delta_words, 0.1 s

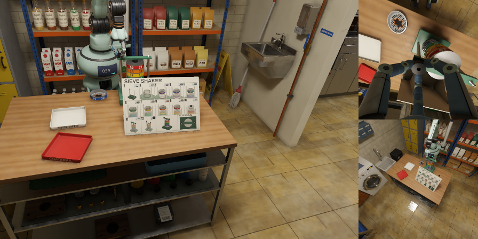R -298 567 1438, 0 100 0, 99 0 12, 26, tips 0 -20 146, 19 11 146, -18 11 146. Base. Camera 879, 5 57 82, 100 -8 0

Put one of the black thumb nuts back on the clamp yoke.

R down 1 away 1 cw 27 close 15t500513495i483491492m517491491 B500500500
